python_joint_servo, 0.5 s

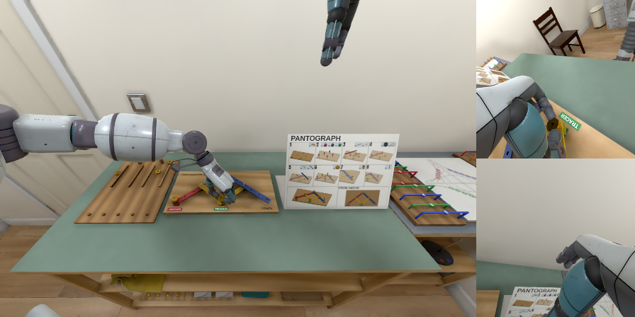R joints 137 29 -73 101 77 -105 74, 689 -14 528, 0 0 -100, 99 -11 0, 119, tips 21 -14 152, 30 130 154, 6 130 155. L joints 119 66 -112 115 117 -51 -64, 553 227 39, 0 1 -100, 12 99 1, 8, tips 24 -37 132, 26 -77 135, 8 -54 88. Torso joints 453. Base. Camera 209 30 570, 73 27 -63, 35 -94 0
right.servo_j([2.398, 0.508, -1.280, 1.769, 1.344, -1.833, 1.287])
right.gripper.move(0.119)
right.move_thumb(0.021, -0.014, 0.152)
right.move_index(0.030, 0.130, 0.154)
right.move_middle(0.006, 0.130, 0.155)
left.servo_j([2.071, 1.156, -1.953, 2.012, 2.040, -0.885, -1.120])
left.gripper.move(0.008)
left.move_thumb(0.024, -0.037, 0.132)
left.move_index(0.026, -0.077, 0.135)
left.move_middle(0.008, -0.054, 0.088)
torso.move(0.453)
base.move(0.000, 0.000, 0.000)

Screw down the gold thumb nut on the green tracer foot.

right.servo_j([2.397, 0.509, -1.280, 1.769, 1.344, -1.832, 1.287])
left.servo_j([2.051, 0.907, -1.922, 1.858, 2.103, -1.431, -1.925])
left.gripper.move(0.000)
left.move_thumb(0.024, -0.043, 0.130)
left.move_index(0.027, -0.070, 0.133)
left.move_middle(0.009, -0.054, 0.082)
